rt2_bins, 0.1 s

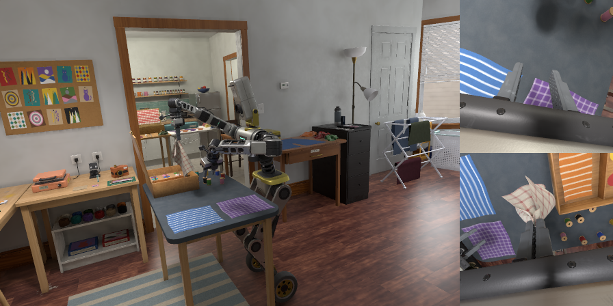R 514 -43 1171, 0 0 -100, 3 -100 0, 2. L 414 190 988, 6 -58 -82, -97 -21 8, 40. Base. Camera 817 1611 1416, -35 -91 -21, -93 37 -7

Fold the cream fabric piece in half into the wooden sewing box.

0 128 138 120 128 128 128 243 132 132 125 122 124 123 162 128 128 128
